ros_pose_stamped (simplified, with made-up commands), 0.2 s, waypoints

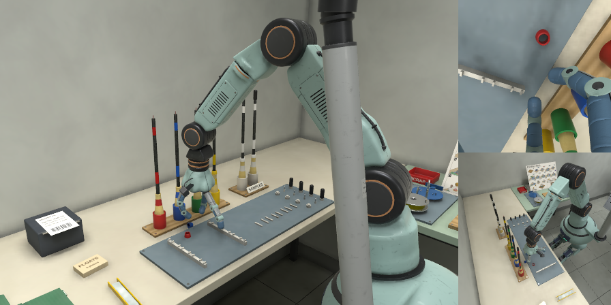R 440 106 56, 5 0 -100, 99 -10 5, 92, tips 0 -108 127, 23 13 147, -23 13 147. Base. Camera -342 762 603, 67 -67 -33, -71 -71 1
pose: {position: {x: 0.4403, y: 0.1064, z: 0.0555}, orientation: {x: 0.740, y: 0.672, z: 0.019, w: 0.019}}
gripper: {position: 0.0915}
thumb: {thumb_x: 0.0000, thumb_y: -0.1083, thumb_z: 0.1273}
index: {index_x: 0.0231, index_y: 0.0131, index_z: 0.1470}
middle: {middle_x: -0.0230, middle_y: 0.0131, middle_z: 0.1470}
base: {forward: 0.0000, left: 0.0000, turn_left: 0.000}

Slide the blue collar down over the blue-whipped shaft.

pose: {position: {x: 0.4536, y: 0.1068, z: 0.0465}, orientation: {x: 0.743, y: 0.669, z: 0.018, w: 0.019}}
thumb: {thumb_x: 0.0000, thumb_y: -0.1090, thumb_z: 0.1266}
index: {index_x: 0.0234, index_y: 0.0137, index_z: 0.1476}
middle: {middle_x: -0.0233, middle_y: 0.0137, middle_z: 0.1476}
base: {forward: -0.0002, left: -0.0001, turn_left: 0.000}
